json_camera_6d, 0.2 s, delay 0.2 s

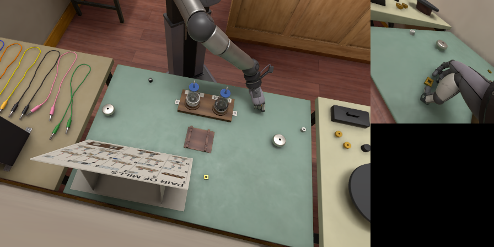R 350 -86 1021, 33 35 88, 11 91 -40, 19, tips 13 18 90, 14 62 91, 5 36 62, -8 34 56. Base. Camera 897, 2 -41 -91
{"arm": {"position": [0.350, -0.086, 1.021], "rotation": [0.939, -0.229, -0.258, 0.111, 0.908, -0.404], "gripper": 0.019, "thumb": [0.013, 0.018, 0.090], "index": [0.014, 0.062, 0.091], "middle": [0.005, 0.036, 0.062], "ring": [-0.008, 0.034, 0.056]}, "base": [0.000, 0.000, 0.000]}

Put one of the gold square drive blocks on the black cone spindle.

{"arm": {"position": [0.352, -0.083, 1.028], "rotation": [0.938, -0.231, -0.258, 0.112, 0.907, -0.406], "gripper": 0.019, "thumb": [0.013, 0.017, 0.090], "index": [0.013, 0.062, 0.092], "middle": [0.005, 0.036, 0.062], "ring": [-0.009, 0.034, 0.056]}, "base": [0.000, 0.000, 0.000]}
